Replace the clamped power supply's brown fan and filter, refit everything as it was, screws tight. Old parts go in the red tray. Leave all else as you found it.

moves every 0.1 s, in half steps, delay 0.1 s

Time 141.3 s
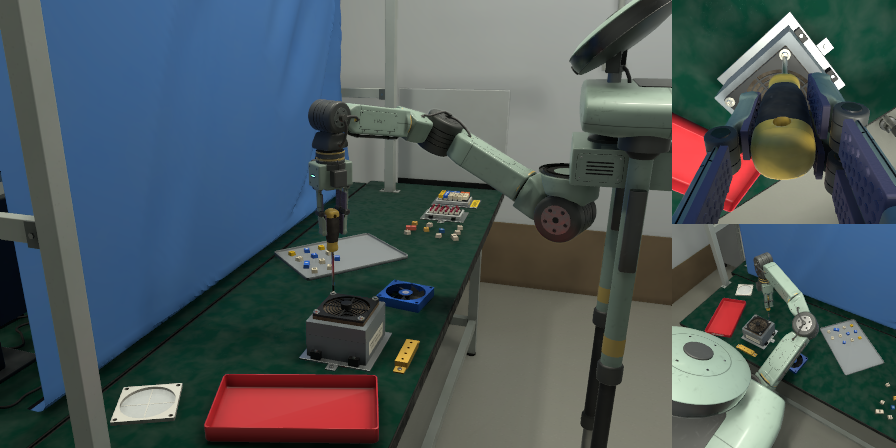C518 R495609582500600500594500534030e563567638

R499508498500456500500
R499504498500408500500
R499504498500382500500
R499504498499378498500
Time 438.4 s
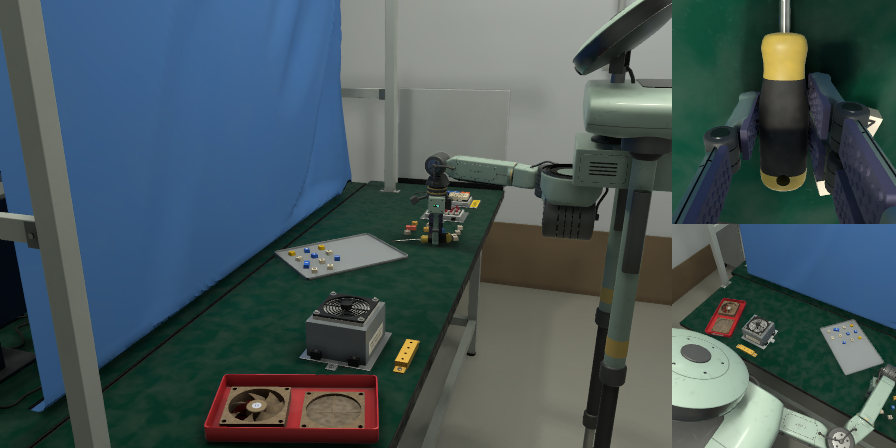C518 R578671732500600500516500599031e652612679

hold
R500500500500500500500
hold
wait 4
R500500500500500500514
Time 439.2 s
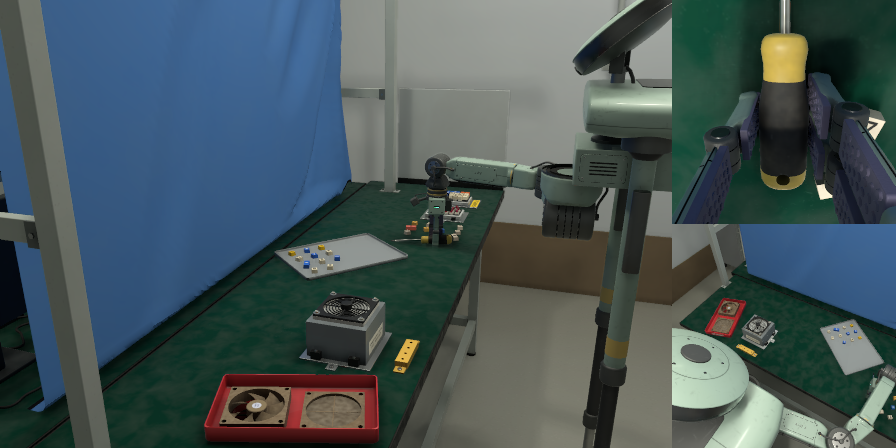C518 R579672732500600500516500599030e652613680

hold
hold
hold
hold
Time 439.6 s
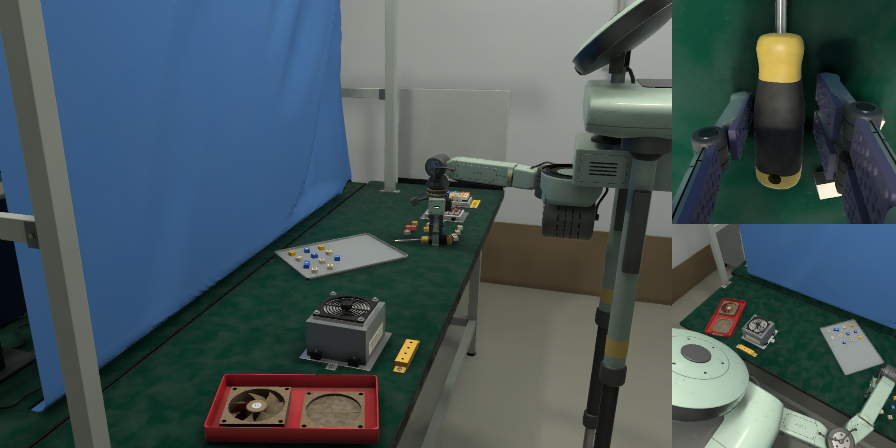C518 R579672732500600500516500599044e652613680

hold
R500472500500500500516
R499440498
R502404493
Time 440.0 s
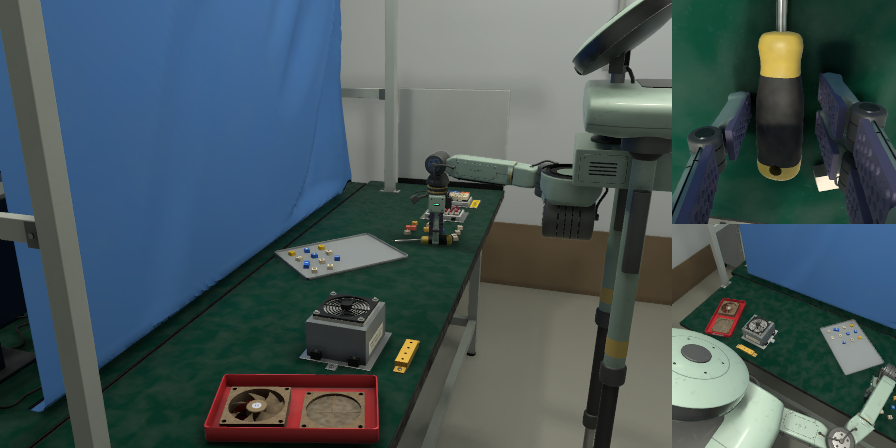C518 R579666732500600500516500599048e652609680

R506386485
R512382466
R518390452e527438487
R518420452e530434482
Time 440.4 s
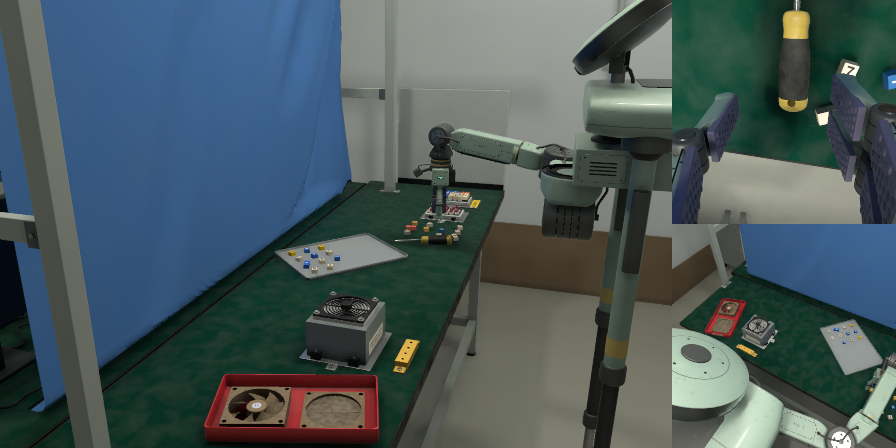C518 R581642726500600501516499599061e656597678

R515448461
R508476478
R502492493
hold
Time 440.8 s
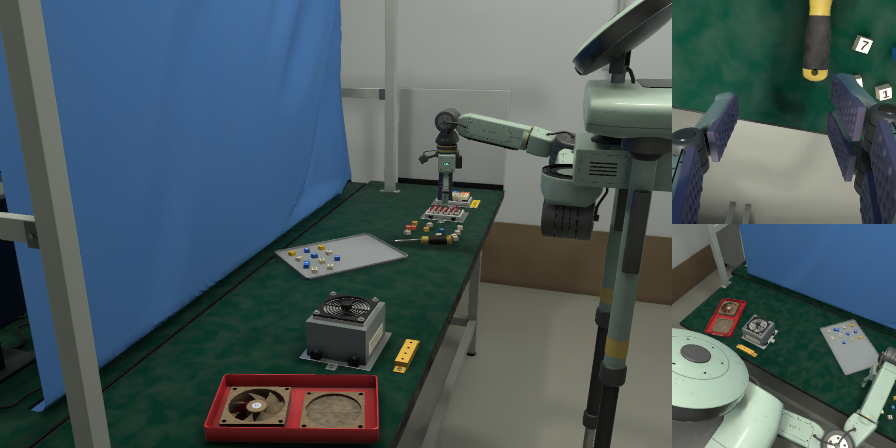C518 R583634720500600501516499599061e660590675

hold
hold
hold
hold
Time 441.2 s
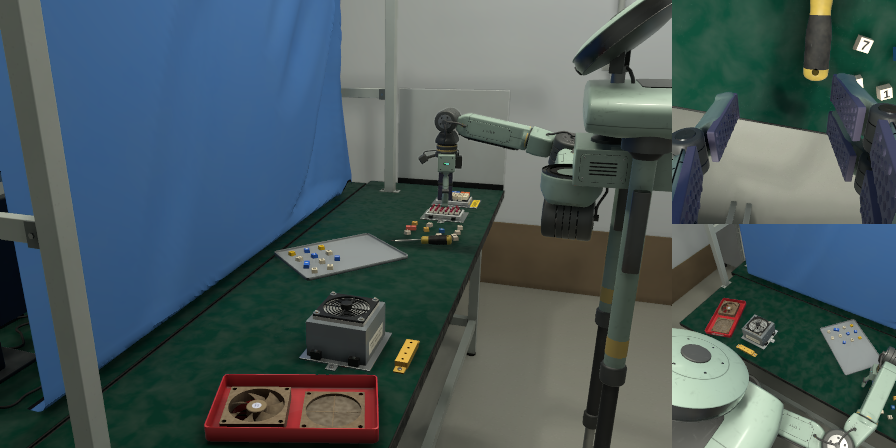C518 R583634720500600500516500599061e660590676

hold
hold
hold
hold
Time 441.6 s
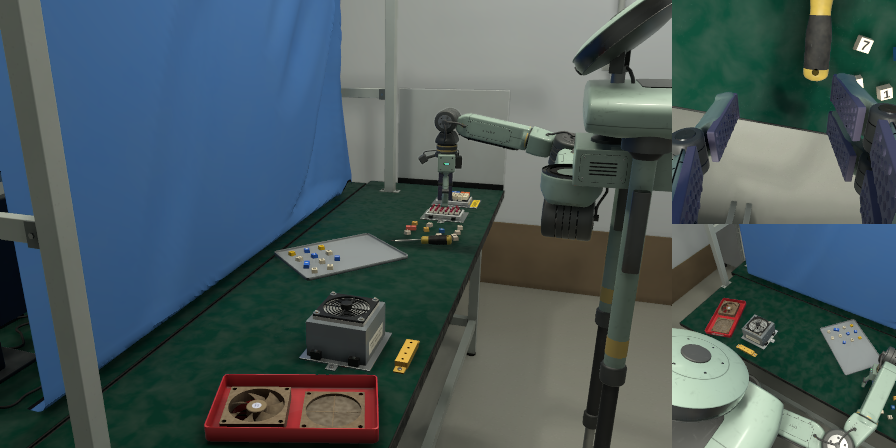C518 R583635720500600500516500599061e660590676

done
